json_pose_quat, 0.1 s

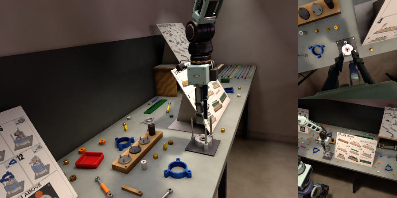R 361 -144 123, 1 0 -100, -1 -100 0, 32. Base. Camera 181 474 411, 50 -80 -31, -86 -49 -12
{"arm": {"position": [0.361, -0.144, 0.123], "rotation": [0.001, 1.000, -0.006, 0.003], "gripper": 0.032}, "base": [0.000, 0.000, 0.000]}

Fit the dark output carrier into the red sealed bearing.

{"arm": {"position": [0.377, -0.134, 0.151], "rotation": [0.001, 1.000, 0.025, 0.003], "gripper": 0.054}}
